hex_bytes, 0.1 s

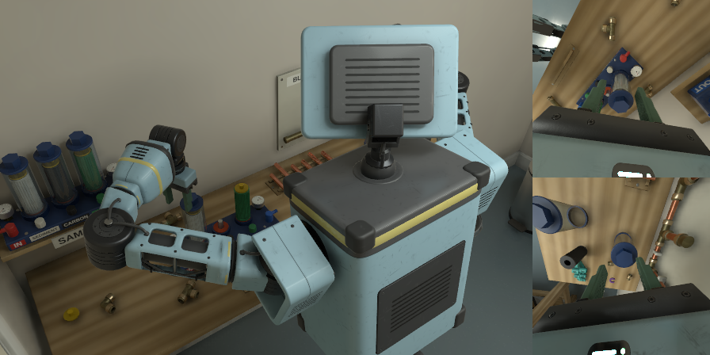R 387 938 1492, -2 100 -1, -83 -1 56, 52. L -256 927 941, -1 100 0, -88 -1 48, 52. Base. Camera 1190, -1 67 75, 100 2 0

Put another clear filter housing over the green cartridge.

7CF80785680280183E87C8408037F68068015F5873800800800
